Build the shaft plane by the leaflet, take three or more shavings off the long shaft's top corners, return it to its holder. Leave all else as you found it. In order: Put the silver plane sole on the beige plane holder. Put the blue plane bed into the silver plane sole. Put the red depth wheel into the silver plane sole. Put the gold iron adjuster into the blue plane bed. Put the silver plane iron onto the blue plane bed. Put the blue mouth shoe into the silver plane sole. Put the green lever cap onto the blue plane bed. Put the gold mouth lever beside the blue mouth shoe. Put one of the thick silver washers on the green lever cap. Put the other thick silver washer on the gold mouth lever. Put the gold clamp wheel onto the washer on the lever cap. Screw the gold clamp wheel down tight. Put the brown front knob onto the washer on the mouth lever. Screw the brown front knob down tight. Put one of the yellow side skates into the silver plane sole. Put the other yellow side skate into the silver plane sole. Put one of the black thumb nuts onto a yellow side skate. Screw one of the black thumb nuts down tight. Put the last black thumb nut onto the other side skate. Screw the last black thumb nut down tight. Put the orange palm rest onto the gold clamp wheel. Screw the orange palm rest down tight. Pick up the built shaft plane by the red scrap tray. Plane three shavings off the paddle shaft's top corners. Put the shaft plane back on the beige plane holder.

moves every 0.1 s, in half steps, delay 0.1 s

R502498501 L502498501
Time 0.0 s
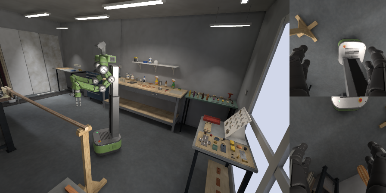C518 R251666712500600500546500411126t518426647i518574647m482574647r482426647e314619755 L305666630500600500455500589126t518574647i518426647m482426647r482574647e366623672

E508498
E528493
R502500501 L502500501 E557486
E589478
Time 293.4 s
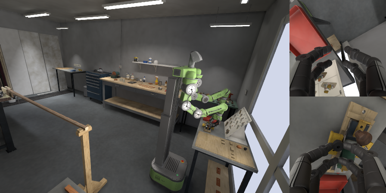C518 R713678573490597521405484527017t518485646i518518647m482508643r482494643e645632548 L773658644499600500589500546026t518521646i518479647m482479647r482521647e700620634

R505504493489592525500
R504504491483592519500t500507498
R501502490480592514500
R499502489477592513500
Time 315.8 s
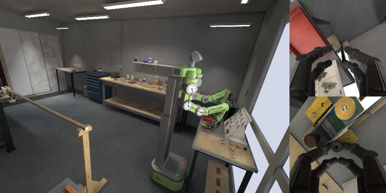C518 R713680565480598500594519528018t518482647i518516645m482508644r482493643e650626550 L773658644499600500589500546026t518521646i518479647m482479647r482521647e700620634

R484496500477592513500
R487498501481576511500i499493499
R491498501489544509500
hold
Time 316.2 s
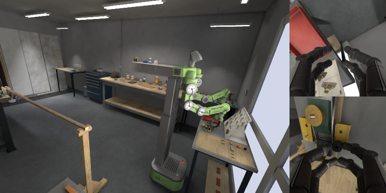C518 R710679565471596501587527458018t518482648i518516645m482508644r482493643e653625550 L773658644500600500589500546026t518521646i518479647m482479647r482521647e700620634

R497500499500502500500
hold
hold
Rt500507497i499495499
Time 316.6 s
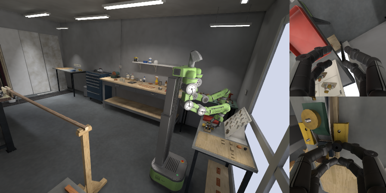C518 R710679565470595501583527452018t518483648i518517646m482508644r482493643e653625550 L772658644500600500589500546026t518521646i518479647m482479647r482521647e700620634

Rt500502499i500498500
Rt500499500i500501500m500501500r500499500
Rt500499500m500502500r500498500
Rt500499500i500502500m500503500r500497500
Rt500498500i500502500m500503500r500497500
Rt500496499i500505500m500507501r500493501
Rt500497499i500505500m500508502r500491502
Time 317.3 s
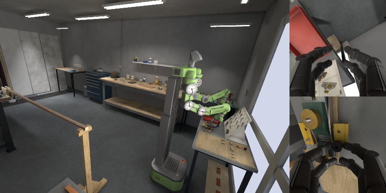C518 R710679565469595501583528452023t518480648i518519646m482510644r482491643e653625550 L772658644500600500589500546026t518521646i518479647m482479647r482521647e700620634

Rt500499499i500503500m500508502r500491502
Ri500500501m500506502r500493503
R497498499502494499500t500501500r500496502
R501498497509466495500i500499500m500503501
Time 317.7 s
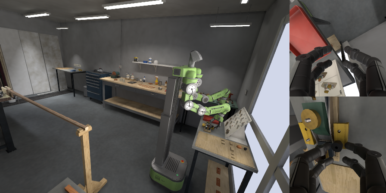C518 R710679565469595501583528452029t518477647i518523646m482519646r482481645e653625550 L772658644499600500589500546026t518521646i518479647m482479647r482521647e700620634

R505500497516436491500r500499500
R508500498521416488500
R509500499524402486500
R510500501526398485500
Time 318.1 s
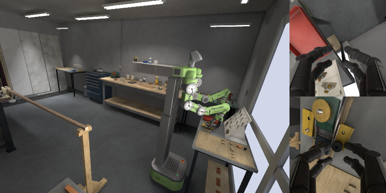C518 R712679564474597500596525493028t518478647i518522646m482521647r482479646e652625550 L773658644499600500589500546026t518521646i518479647m482479647r482521647e700620634

R509500504526398485500
R508500507526398485500
R507500508526398485500
R506498510526398485500
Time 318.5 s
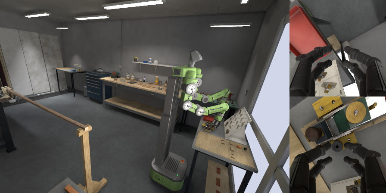C518 R715680566485599503573509567028t518478647i518522646m482521647r482479646e648626550 L772658644499600500589500546026t518521646i518479647m482479647r482521647e700620634

R502498512526398485500
R501496513526398485500
R496498514526398485500
R495496512526396485500
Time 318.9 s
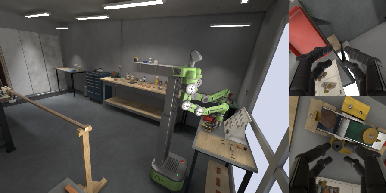C518 R716679569489599513505487599028t518478647i518522646m482521647r482479646e647625548 L772658644499600500589500546026t518521646i518479647m482479647r482521647e700620634

R492496509526396485500
R490496510526398485500
R487496510526398485500
R487494505528398484500
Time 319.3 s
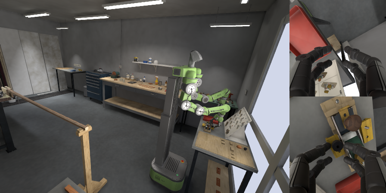C518 R715679572485596523433473569028t518478647i518522646m482521647r482479646e647623547 L772658644500600500589500546026t518521646i518479647m482479647r482521647e700620634

R485496502528396484500
R484496500525396483500
R483496498525398483500
R485498497523408487500
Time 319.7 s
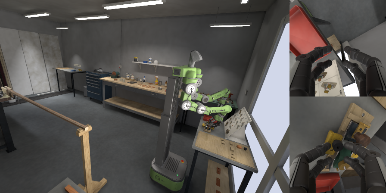C518 R712678573476593527403476495028t518478647i518522646m482521647r482479646e650618547 L772658644500600500589500546026t518521646i518479647m482479647r482521647e700620634

R488498495519424489500
R492498498512454493500e513470502 Le503502501
hold
hold
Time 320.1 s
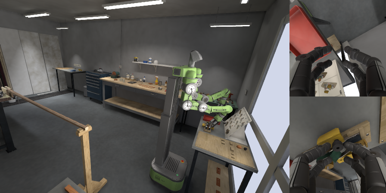C518 R710678572468591525419488442028t518478647i518522646m482521647r482479646e653612548 L773658644500600500589500546026t518521646i518479647m482479647r482521647e700620634

hold
Rt500504500i500498500m500497500r500502500
Rt500506500i500495500m500495500r500505500
Rt500506500m500495500
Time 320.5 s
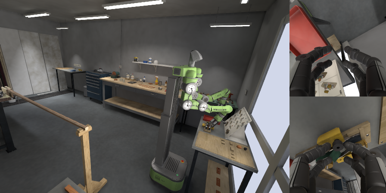C518 R710678572468592525420488442027t518479647i518522646m482521647r482479646e653612548 L772658644500600500589500546026t518521646i518479647m482479647r482521647e700620634

Rt500501500i500495500m500495500r500505500
Rt500503499i500498500m500498500r500501500
Rt500506498i500493498m500494498r500505498
R497500499498504501500t500509497i500489496m500491496r500508497
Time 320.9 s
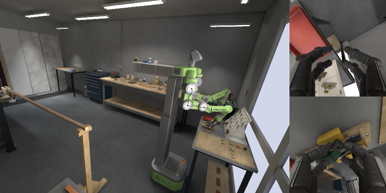C518 R710678572468592525420488442022t518482647i518519647m482515647r482484646e653612548 L773658644500600500589500546026t518521646i518479647m482479647r482521647e700620634

R501500502491532505500
R505500501484564509500t500509497i500489496r500506498
R507502500479586512500
R509502499476598514500i500489496m500499500
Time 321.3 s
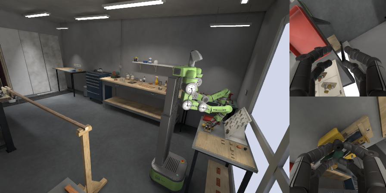C518 R711678573471592527409482464019t518483647i518519647m482507643r482491644e652614547 L773658644499600500589501546026t518521646i518479647m482479647r482521647e700620634

R509502499474602515500
R510502497474602515500
R508504493474604515500
R507504492474604515500
